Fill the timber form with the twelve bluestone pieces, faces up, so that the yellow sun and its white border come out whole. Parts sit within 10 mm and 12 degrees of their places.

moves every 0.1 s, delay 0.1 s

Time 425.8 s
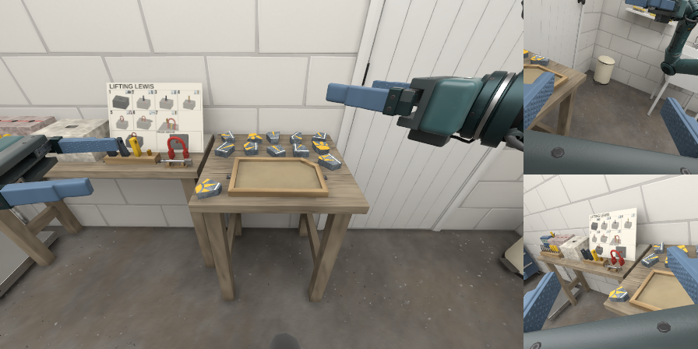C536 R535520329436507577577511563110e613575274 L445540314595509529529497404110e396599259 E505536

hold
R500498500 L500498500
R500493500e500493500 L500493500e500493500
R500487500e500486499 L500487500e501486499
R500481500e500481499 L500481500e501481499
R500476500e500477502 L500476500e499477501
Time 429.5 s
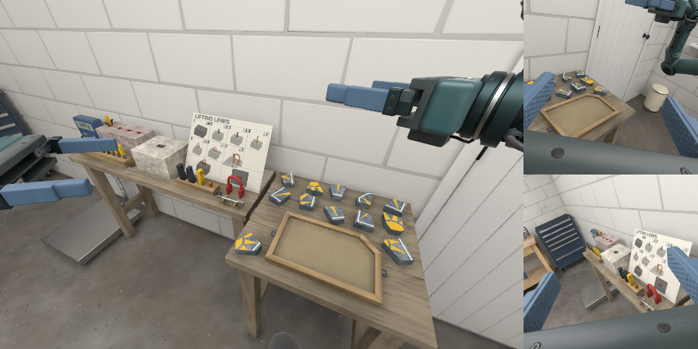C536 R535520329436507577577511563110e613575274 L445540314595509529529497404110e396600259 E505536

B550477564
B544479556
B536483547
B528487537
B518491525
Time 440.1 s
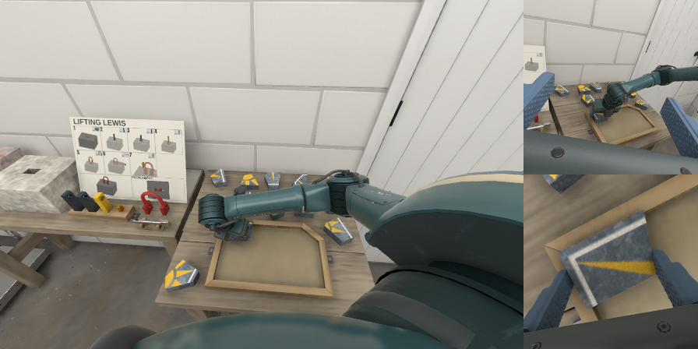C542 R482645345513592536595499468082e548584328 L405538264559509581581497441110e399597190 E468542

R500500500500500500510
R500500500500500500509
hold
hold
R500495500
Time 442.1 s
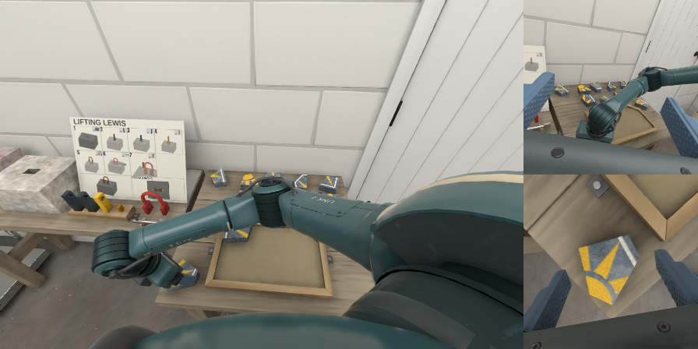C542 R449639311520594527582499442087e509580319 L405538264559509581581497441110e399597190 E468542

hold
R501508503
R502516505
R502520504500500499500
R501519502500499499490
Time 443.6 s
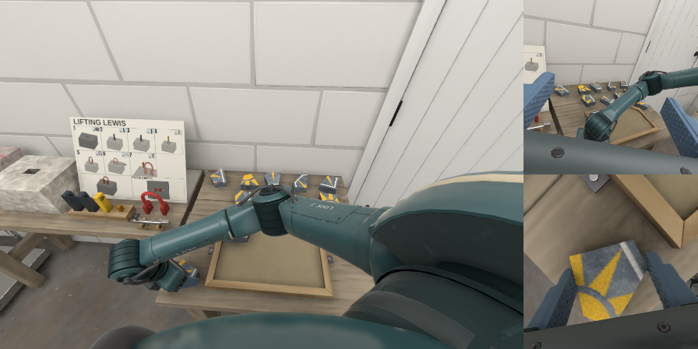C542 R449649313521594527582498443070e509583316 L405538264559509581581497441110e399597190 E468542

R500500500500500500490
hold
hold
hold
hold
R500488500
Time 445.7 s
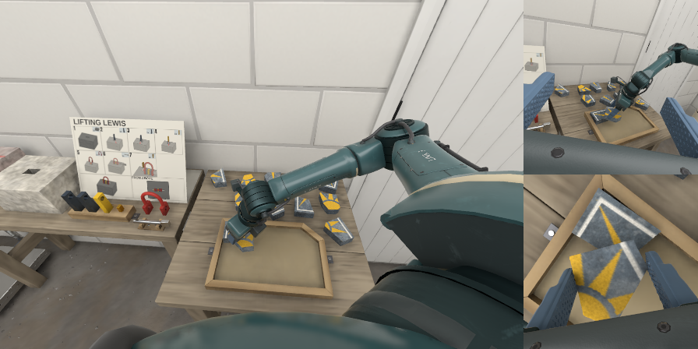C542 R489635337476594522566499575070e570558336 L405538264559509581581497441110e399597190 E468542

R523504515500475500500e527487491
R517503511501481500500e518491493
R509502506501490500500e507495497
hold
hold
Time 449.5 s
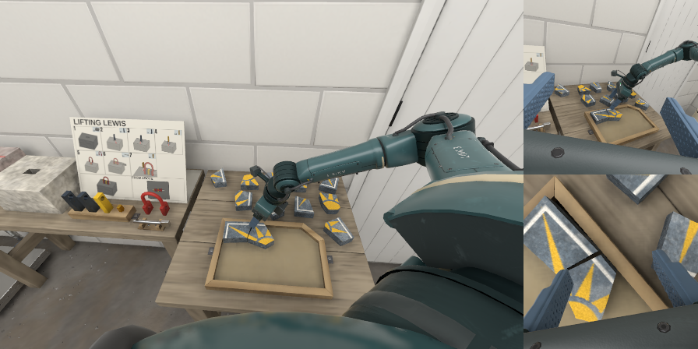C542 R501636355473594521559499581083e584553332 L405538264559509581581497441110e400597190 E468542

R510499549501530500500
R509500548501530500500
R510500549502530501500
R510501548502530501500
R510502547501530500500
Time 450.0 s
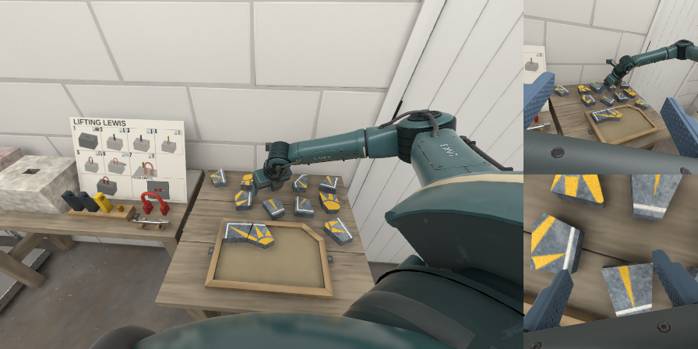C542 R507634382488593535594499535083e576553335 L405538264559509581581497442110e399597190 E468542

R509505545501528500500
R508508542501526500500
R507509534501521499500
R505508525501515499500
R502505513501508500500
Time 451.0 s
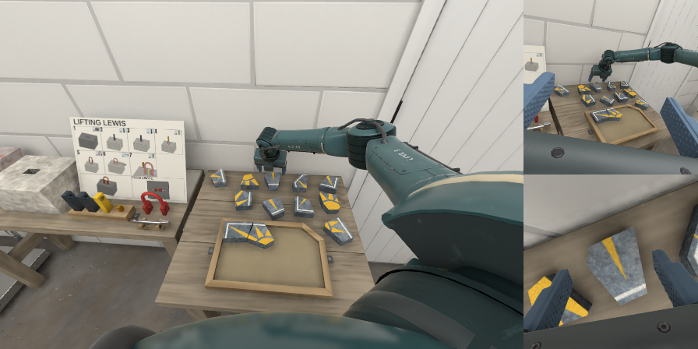C542 R512639409509592537598499478083e556560339 L405538264559509581581497441110e399597190 E468542

R502520505
R500519501500499500491
R500515500
R500510500
R500505500
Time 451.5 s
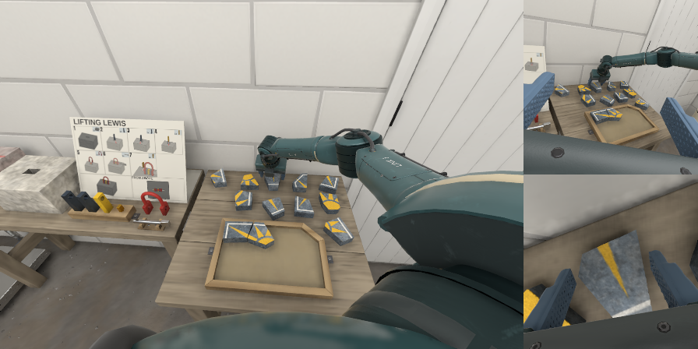C542 R513648410509592537598499479074e551565338 L405538264559509581581497441110e399597190 E468542

hold
hold
R500500500500500500460
R500500500500500500460
R500500500500500500460
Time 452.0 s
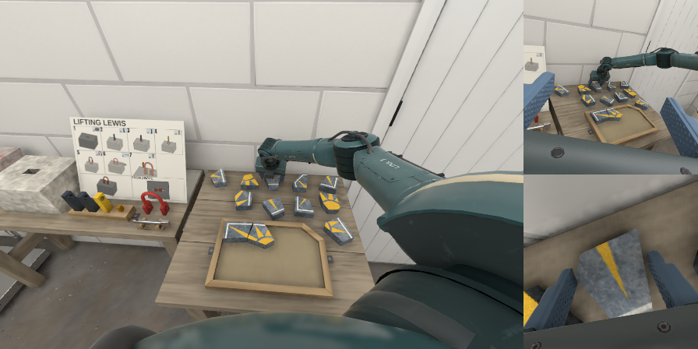C542 R513650410509592538598499479070e551566337 L405538264559509581581497441110e399597190 E468542

R500500500500500500490
R500500500500500500490
R500500500500500500490
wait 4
R500488500
R500475498500499500500e514482505
R503466488500494500500
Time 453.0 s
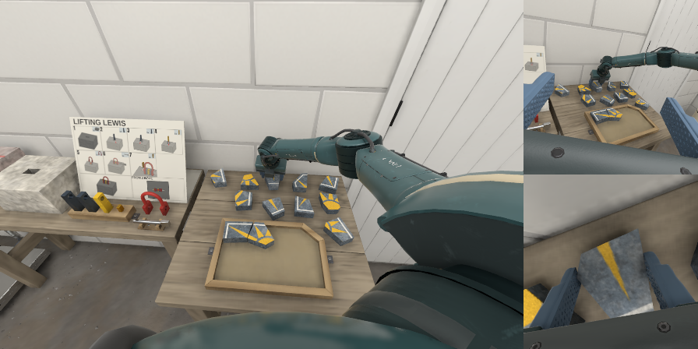C542 R513646410509592538598499479066e552565337 L405538264559509581581497441110e399597190 E468542

R506467472500487500500
R509476460500480500500
R511486451500475500500
R511495446500473500500
R511499444499473500500
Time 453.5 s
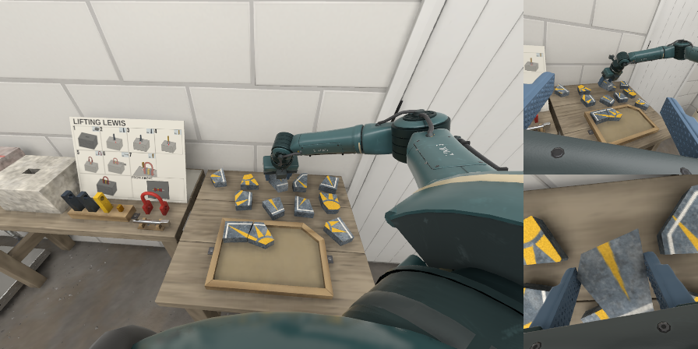C542 R517634391496592539599499512066e575553335 L405538264559509581581497441110e399597190 E468542

R511500444499472500500
R511500445500472501500
R511500445500472501500
R511500444500472500500
R510500444500472500500
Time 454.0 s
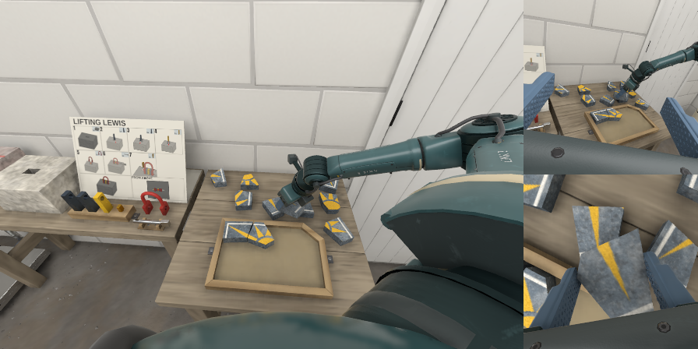C542 R523634361477592532580500560066e597549323 L405538264559509581581497441110e399597190 E468542

R511501443500472500500
R511502445500472500500
R510504449499474500500
R508506458499479500500
R506505469500485500500
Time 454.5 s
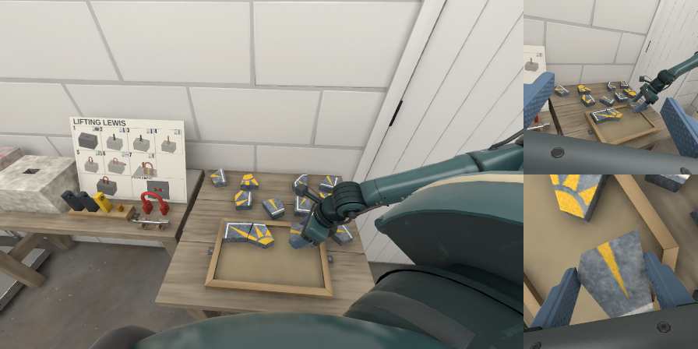C542 R529635332464592516541500591066e610545310 L405538264559509581581497441110e399597190 E468542

R504503483500491500500
hold
R500499500
hold
hold
hold
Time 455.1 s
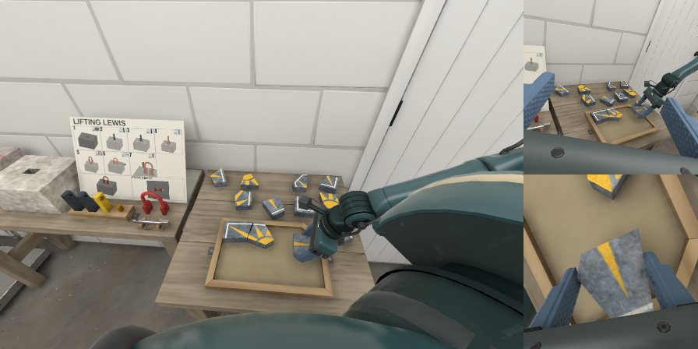C542 R530636326463592512531500595066e612543308 L405538264559509581581497441110e399597190 E468542

R500501500
R499503500
R500508500
R500512500
R501514500
R501513500
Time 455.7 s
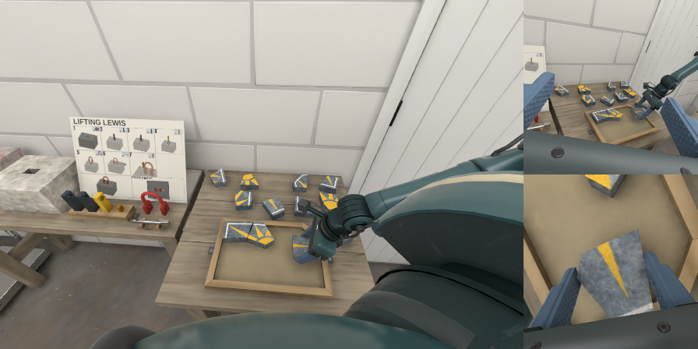C542 R530640326463592512531500595066e610545310 L405538264559509581581497441110e399597190 E468542

R503511500
R504508499
R503505500
R501502500
hold
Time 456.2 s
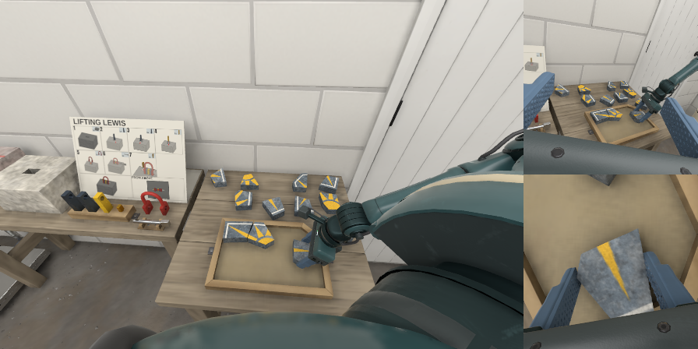C542 R531646326463592512531500595066e609547312 L405538264559509581581497441110e399597190 E468542

hold
R500501499500500501510
R500501499500500501509
hold
hold
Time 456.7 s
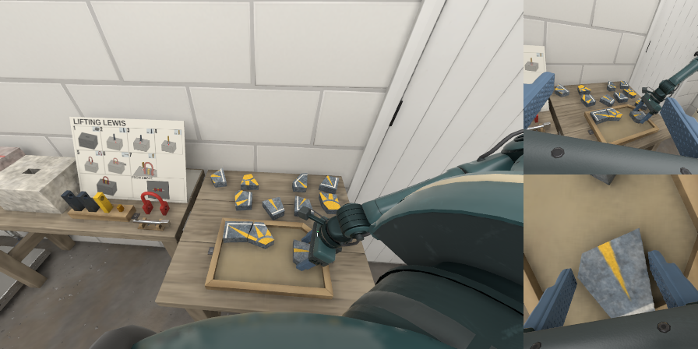C542 R531646326462592512531500595075e609547312 L405538264559509581581497441110e399597190 E468542

R500494501
R501484501500500499500
R508477505499495495500
R519476513498488488500
R527481517497483483521
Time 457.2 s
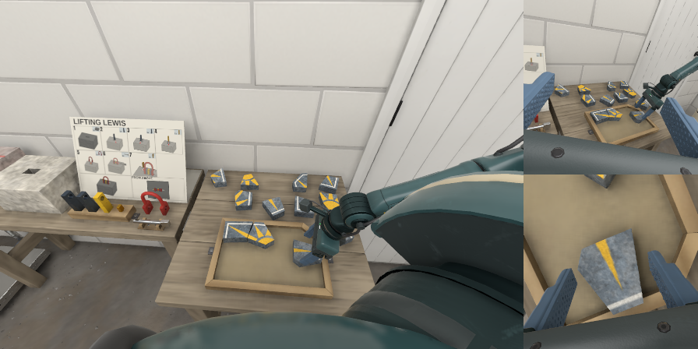C542 R534639328467594510526499597075e611544309 L405538264559509581581497441110e399597190 E468542

R531488519497479480500
R533495521498478479500
R534500522500477478500
R533504522503478478500
R532508521504479480500e491504512
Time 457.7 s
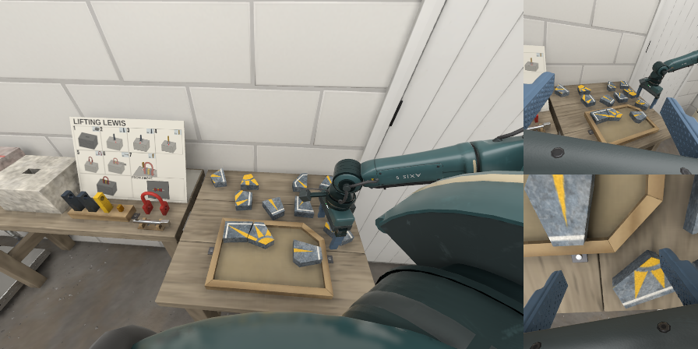C542 R552635339503600501486500599096e610544310 L405538264559509581581497441110e399597190 E468542

R527510518505482483500e492502512
R522510514505486486500
R514507509504491491500
R506504503
hold
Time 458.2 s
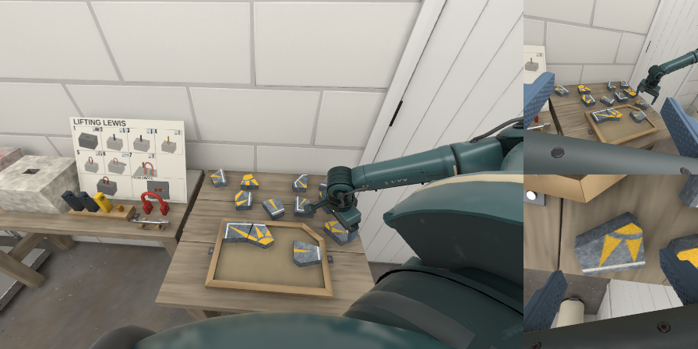C542 R563639346527596512460500592096e606546315 L405538264559509581581497441110e399597190 E468542

R500500500500500500500
hold
R501504500
R504512501
R505517502500500499500
R502518501
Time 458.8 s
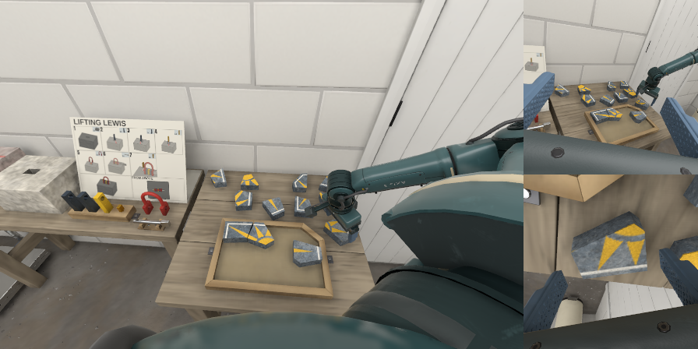C542 R565643347527595512460500592096e605546315 L405538264559509581581497441110e399597190 E468542

R500515500500500500491
R500512500
R500507500
hold
R500501500
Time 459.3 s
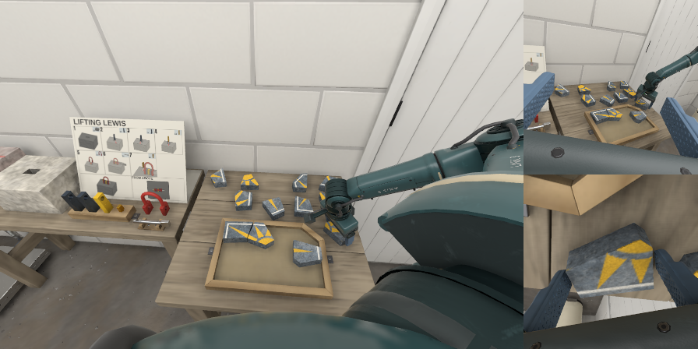C542 R565649347528595512460500592087e603549318 L405538264559509581581497441110e399597190 E468542

R500500500500500500460
R500500500500500500460
R500500500500500500460
R500500500500500500490
R500500500500500500490
R500500500500500500490
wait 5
R500489500
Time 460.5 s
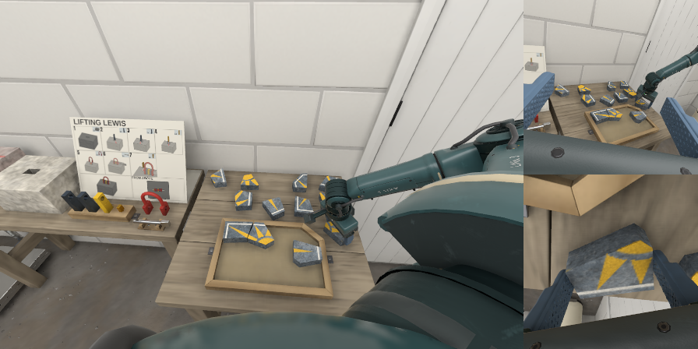C542 R565649347528595512460500592079e603549318 L405538264559509581581497441110e399597190 E468542

R499477499500502500500
R491469495500508500500
R480467491500516500500
R471474487500524500500
R465485484500529500500
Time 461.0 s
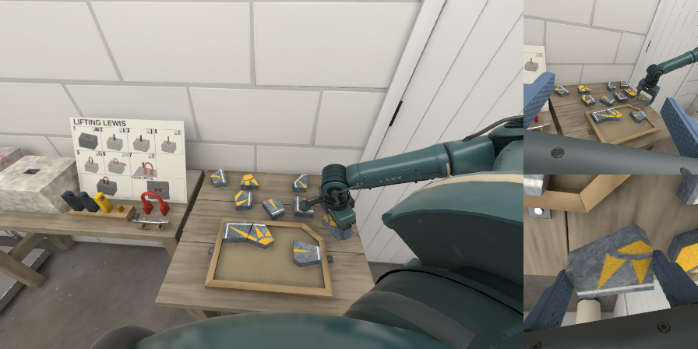C542 R559636344529596507477500597079e604546317 L405538264559509581581497441110e399597190 E468542

R462493482500532499500
R462497482500532499500
R463499482500531500500
R463500481500532500500e475508516
R462500481501532500500e475506515
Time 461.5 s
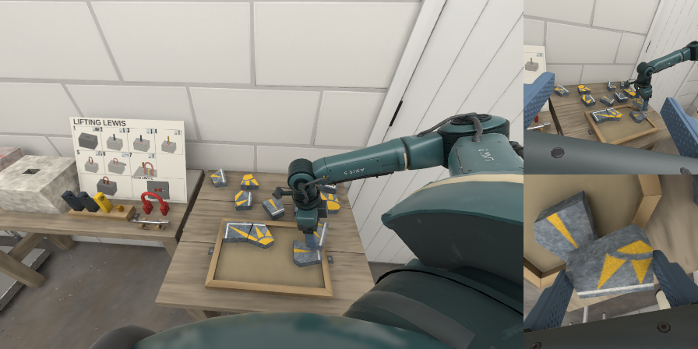C542 R539634334528595489535500594079e592551327 L405538264559509581581497441110e399597190 E468542

R462499482501532500500
R463499482500532500500
R463499482500532500500
R462500482500532500500
R463501482500531500500
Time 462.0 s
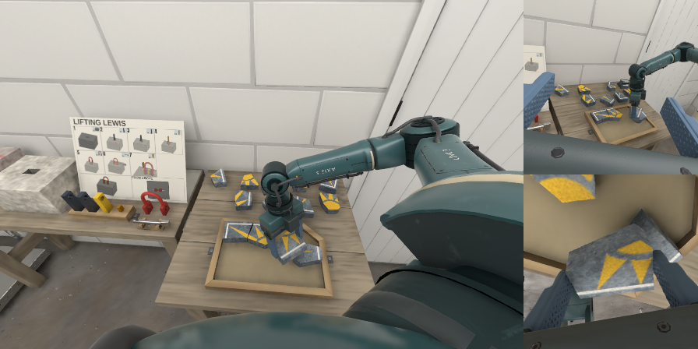C542 R518634324517595475583499556079e579555333 L405538264559509581581497441110e399597190 E468542

R464503482500530500500
R467505484500529500500
R473505487500524500500
R480504490500517500500e489504502
R489502494500509500500
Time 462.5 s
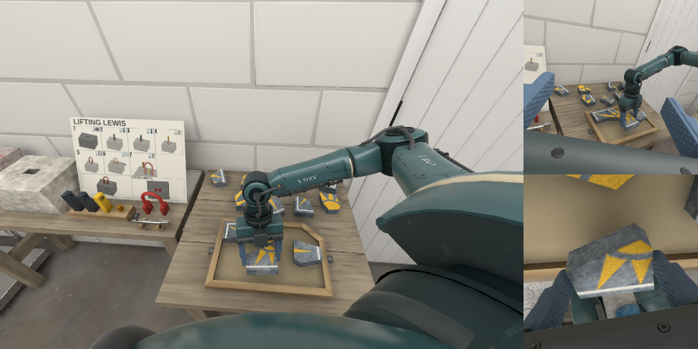C542 R500637315503595470600499509079e571562335 L405538264559509581581497441110e399597190 E468542

R496499499500503500500
hold
hold
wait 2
R500501501
R500503501500501500500
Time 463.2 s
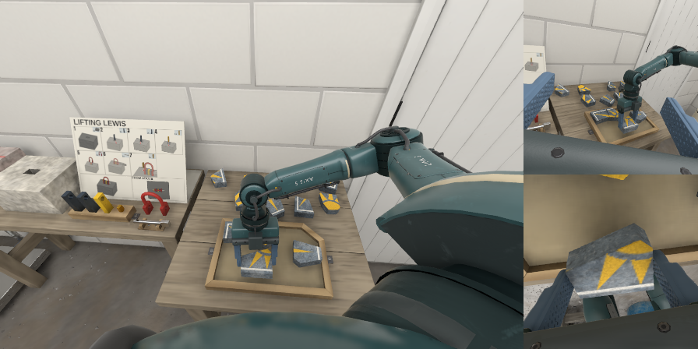C542 R498637315502595470600499504079e569562336 L405538264559509581581497441110e400597190 E468542

R500508501
R500513500
R500514500
R500513500
R500511497
